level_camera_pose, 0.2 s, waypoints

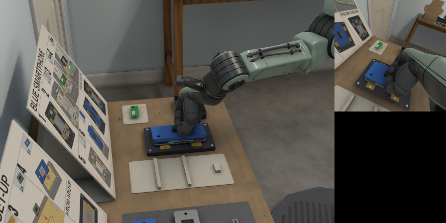R 19 731 1046, -33 93 -15, -14 11 98, 5, tips 23 36 128, 25 68 131, 8 52 87, -13 48 78. Base. Camera 756, -1 54 84, 100 2 0
R505683511467593485486511598005t500500500i500500500m500500500r500500500 B500500500

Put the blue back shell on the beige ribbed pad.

R505683511467593485486511598000t500512495i503485492m500500496r500500497
